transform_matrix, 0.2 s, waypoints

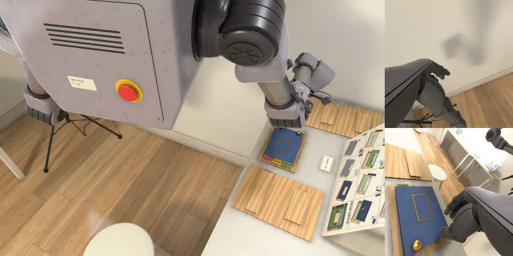R 417 -343 814, 0 0 -100, -49 87 0, 28, tips 15 25 124, 22 68 125, 5 69 125, -11 40 66, -27 38 59. L 487 386 893, 0 0 -100, -100 0 0, 96, tips 15 12 123, 26 -105 124, 5 -106 125, -16 -106 122, -40 -102 103. Base. Camera -405 -270 1619, 65 23 -73, 29 -96 -5
right matrix: -0.872 -0.489 0.004 0.417 -0.489 0.872 0.005 -0.343 -0.006 0.002 -1.000 0.814; gripper: 0.028; thumb: 0.015 0.025 0.124; index: 0.022 0.068 0.125; middle: 0.005 0.069 0.125; ring: -0.011 0.040 0.066; little: -0.027 0.038 0.059
left matrix: 0.000 -1.000 0.002 0.487 -1.000 0.000 0.000 0.386 0.000 -0.002 -1.000 0.893; gripper: 0.096; thumb: 0.015 0.012 0.123; index: 0.026 -0.105 0.124; middle: 0.005 -0.106 0.125; ring: -0.016 -0.106 0.122; little: -0.040 -0.102 0.103
base: 0.000 0.000 0.000

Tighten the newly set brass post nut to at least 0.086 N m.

right matrix: -0.811 -0.585 0.005 0.427 -0.585 0.811 -0.003 -0.341 -0.002 -0.006 -1.000 0.814; gripper: 0.024; thumb: 0.015 0.030 0.123; index: 0.022 0.064 0.124; middle: 0.005 0.065 0.124; ring: -0.011 0.041 0.065
left matrix: 0.001 -1.000 0.002 0.487 -1.000 -0.001 -0.002 0.386 0.002 -0.002 -1.000 0.893
